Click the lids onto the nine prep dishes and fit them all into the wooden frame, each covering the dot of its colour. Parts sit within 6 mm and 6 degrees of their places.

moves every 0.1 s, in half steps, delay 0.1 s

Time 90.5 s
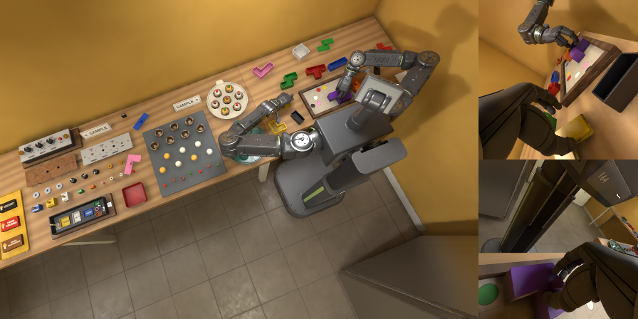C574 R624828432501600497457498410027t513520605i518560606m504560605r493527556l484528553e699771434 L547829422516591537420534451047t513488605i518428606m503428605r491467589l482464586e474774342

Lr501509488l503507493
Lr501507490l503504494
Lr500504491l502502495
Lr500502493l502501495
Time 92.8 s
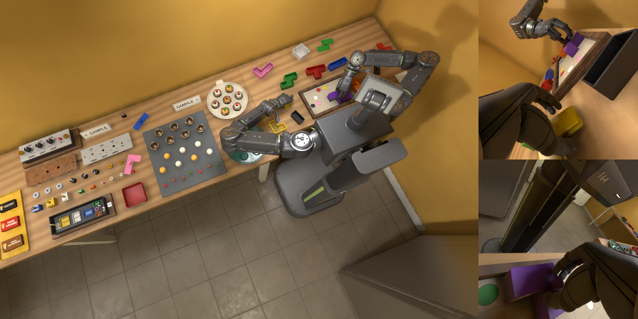C574 R624828432501600497457498410027t513520605i518560606m504560605r493527556l484528553e700771434 L548837425518592535418534453047t512488605i518428606m503428605r493472556l484472552e475777349

Lt501501499
hold
Lt501502499
Lt501501500i500510500m500510500
Lt500491501
Lt499491501
hold
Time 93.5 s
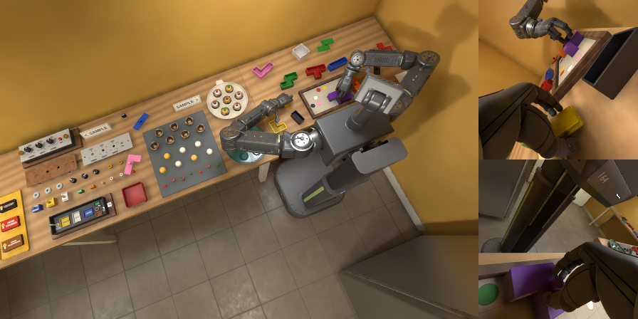C574 R624828432501600497457498410027t513520605i518560606m504560605r493527556l484528553e699771434 L548838425518592535418534453040t513487604i518435606m503435606r493472556l484472552e475777349

Lt498495500m500502500
Li500503499m500504500
Li500505498m500505498
Lt500495500i500506498m500507498
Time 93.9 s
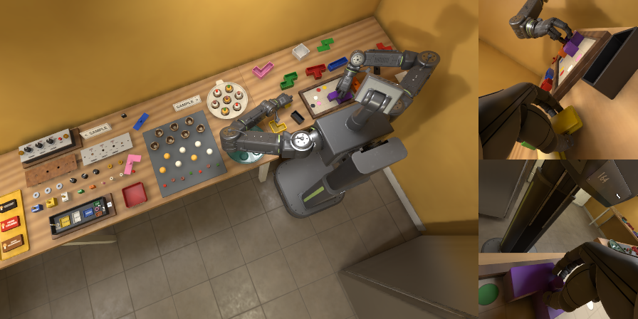C574 R624828432501600497457498410027t513520605i518560606m504560605r493527556l484528553e700771434 L548838425518592535418534453034t511483605i518437606m503436606r493472556l484472552e475777349

Lt501495499i500506498m500507497
Lt503495500i500506499
hold
hold
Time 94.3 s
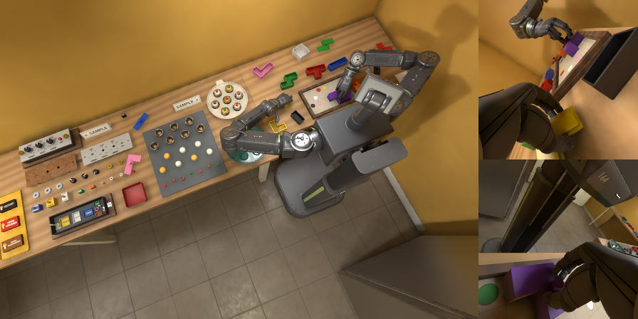C574 R624828432501600497457498410027t513520605i518560606m504560605r493527556l484528553e700771434 L548838425518592535418534453033t511484605i518439604m503439604r493472556l484472552e475777349

R500492498 L500494498
R502484499 L501486496
R502468499 L501474496
R502458499 L503466497
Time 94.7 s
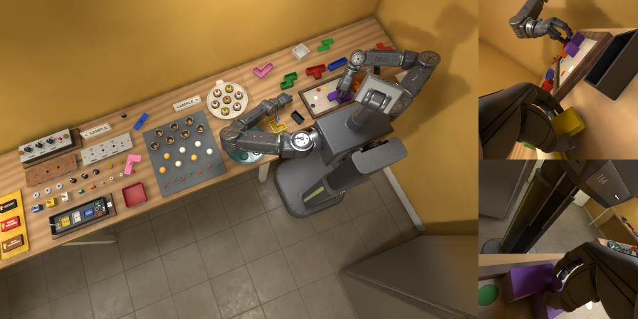C574 R624826432501600497457498410027t513520605i518560606m504560605r493527556l484528553e700771434 L548836425518592535418533453033t513486606i518440604m503440604r493472556l484472552e475776349

R500450498e502478500 L502460499
R500450498e500472500 L502460499e500486498
R500464498e502476499 L500472498e500484500
Le500494500
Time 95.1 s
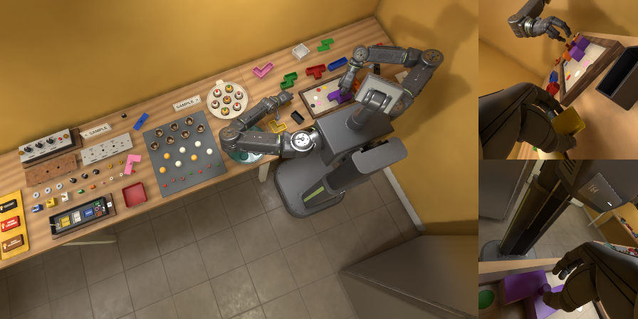C574 R624818432501600497457498410027t513520605i518560606m504560605r493527556l484528553e700767433 L548830425518592535419534453033t513486606i518440604m503441604r493472556l484472552e475774347

hold
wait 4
R499498498
hold
hold
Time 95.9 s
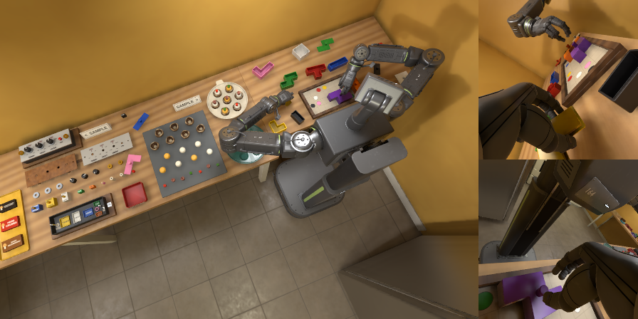C574 R624817432501600497457498410027t513520605i518560606m504560605r493527556l484528553e700766433 L548829425518592535419534453033t513486606i518440604m503441604r493472556l484472552e474773347

hold
R496492499 L504490499
R491482502e490488508 L508480502
R482466506496502501500e484478513 L514464503506502501500
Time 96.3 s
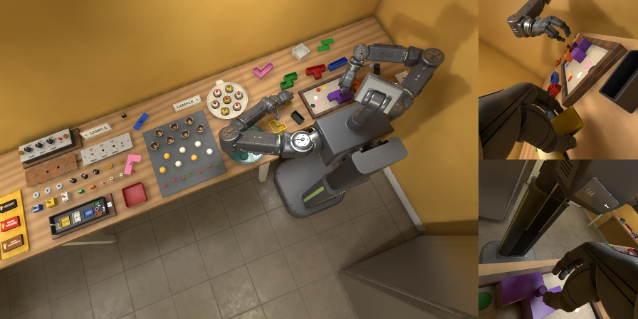C574 R623816432501600497457498410027t513520605i518560606m504560605r493527556l484528553e700766433 L548828425518592535419534453033t513486606i518440604m503441604r493472556l484472552e474773347

R473452508491504502500e477474517 L517450504514504501500
R464436512484510504500e475474518 L524436504525508500500
R457424516478516507500 L528424505533510500500
R450414520469520509500 L533414506543514500500
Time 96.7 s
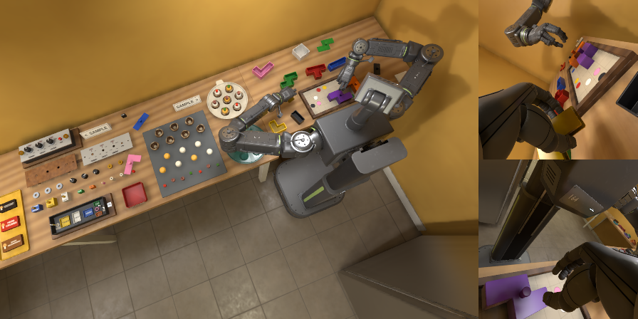C574 R619808434499600491454492411027t513520605i518560606m504560605r493527556l484528553e697762436 L551820427519589542417537458033t513486606i518440604m503441604r493472556l484472552e474771347

R445410523463524509500 L535408507551516500500
R440408524458528510500 L539406510562518501500
R438406526454530511500 L541406510566520500500
R436408527452532513500 L543410511572522499500
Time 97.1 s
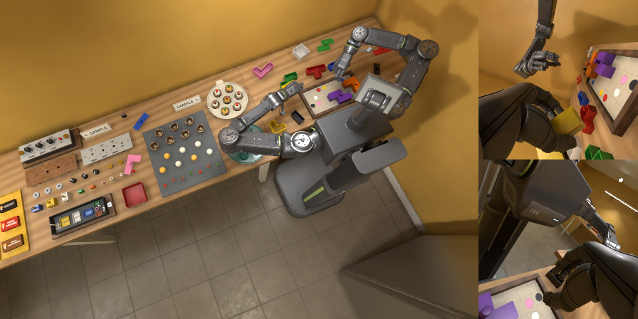C574 R609792438491595471443471423027t513520605i518560606m504560605r493527556l484528553e691759440 L557803429523572566414546480033t514486606i518440604m503441604r493472556l484472552e474771346

R435414529450534512500 L543416511574522500500
R433424529448534512500e466536522 L542426513576522500500
R436436527448534512500e469568523 L540438512576522500500t499492499i500496502m500494503
R438452524447534514500e471588518 L538454514574522500500t497492499i499496502m500492503
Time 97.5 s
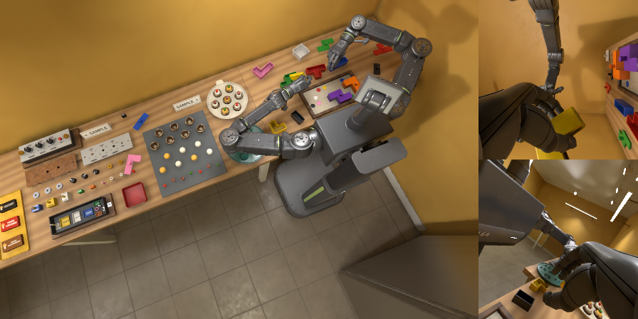C574 R597777442477582447433447447027t513520605i518560606m504560605r493527556l484528553e685760443 L565788432533538586413548512033t514486606i518440604m503441604r493472556l484472552e475777347

R442466525450534512500e475590510 L537468515570522499500t496493499i499496502m500491503
R447482522453532513500e481582503 L535484515566520500500i499500500m501494501
R452494519456528510500e482576500 L532496512560518500500i500504499m500501500
R459502515463526509500e486564497 L527504509551514500500t502498500i500506499m500505499
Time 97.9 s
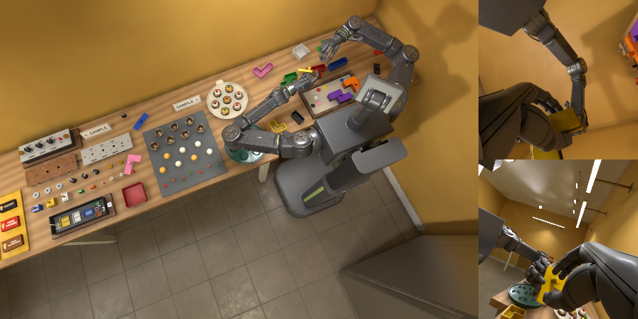C574 R586771446461562432431432478027t513520605i518560606m504560605r493527556l484528553e681774446 L572782435545501590417537541036t510480605i517434607m504431607r493472556l484472552e477785354

R466504512469522507500e489554495 L523504508543512500500
R476502506478516507500 L517502506533510500500
R484502504484510504500 L514502503522506501500
R492500500
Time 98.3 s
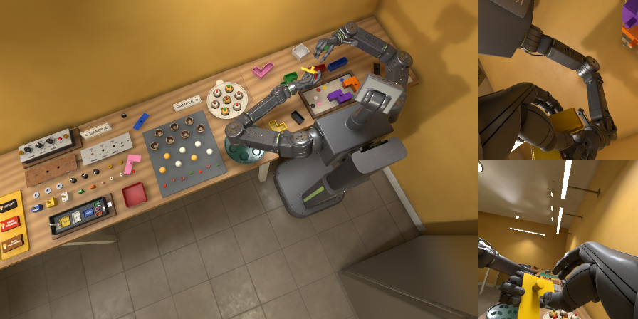C574 R580771448450548428432427498027t513520605i518560606m504560605r493527556l484528553e679784445 L575782437551479584420524555033t512482605i517436606m503436606r493472556l484472552e481790361

hold
hold
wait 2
R495494488512494493500e482498508
R489488479527488484500e468492515
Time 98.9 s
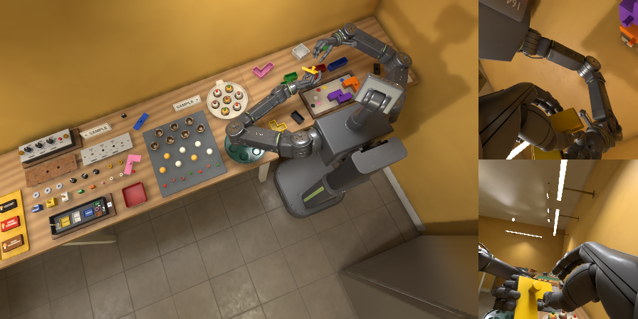C574 R580771448449546427432426501027t513520605i518560606m504560605r493527556l484528553e678785445 L576782437551477583420523556033t512482605i517436606m503436606r493472556l484472552e481791362

R483486469538482479500e453482521
R480492464539482477500
R482500467530484481500
R485510469519490488500
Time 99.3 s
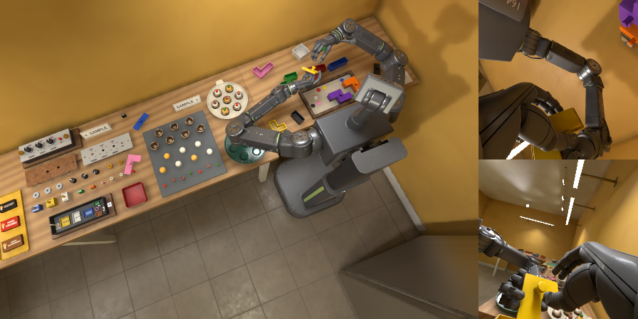C574 R577770444461563433426435483027t513520605i518560606m504560605r493527556l484528553e673783448 L576782437551477583420523556033t512482605i517436606m503436606r493472556l484472552e481791362

R488516472
R490522475504498499500
R491520477
R494516482
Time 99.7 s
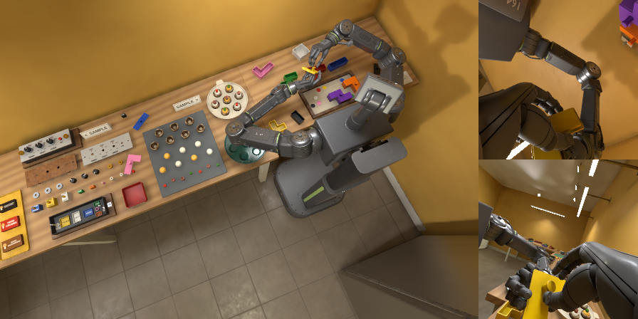C574 R575772440467570437424441474027t513520605i518560606m504560605r493527556l484528553e670781449 L576782437551477583420523556033t512482605i517436606m503436606r493472556l484472552e481791362

R497508489
R500504494
hold
hold
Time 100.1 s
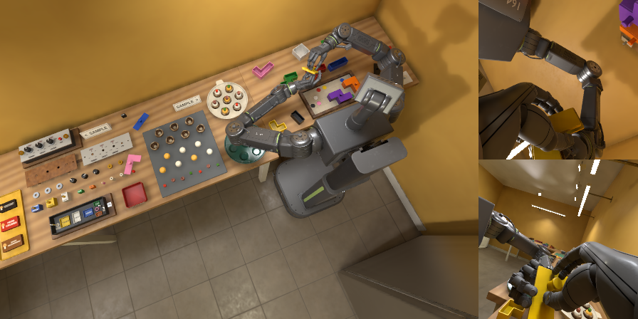C574 R574775438468571437423441474027t513520605i518560606m504560605r493527556l484528553e670782449 L576782437551477583420523556033t512482605i517436606m503436606r493472556l484472552e481791362

hold
R500498498t500507500i500494500m500493501
Rt500510500i500491500m500491501
Ri500490500m500490500
hold
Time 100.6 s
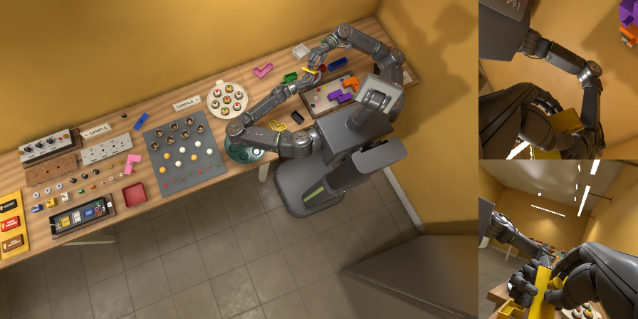C574 R574775438467571437424441474018t513525605i518555606m504555606r493527556l484528553e670783449 L576782437551477583420523556033t512482605i517436606m503436606r493472556l484472552e481791362

Rt500504499
Rt500506498i500498499
Rt500507498
Rt499508497i500497498m499498499
Rt499509498i500496498m499497499
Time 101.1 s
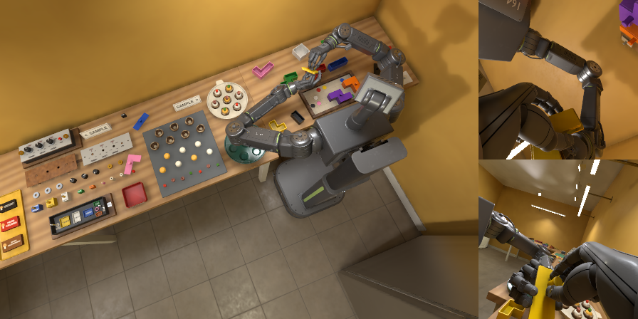C574 R574775438467571437424441474008t513529605i518550606m504550606r493527556l484528553e670783449 L576782437551477583420523556033t511482605i517436606m503436606r493472556l484472552e481791362

Rt499509497i500495497
Rt500509497i500494498m500496498 Lt502496500m500501499
Rt501509497m501496498
Lt503496500
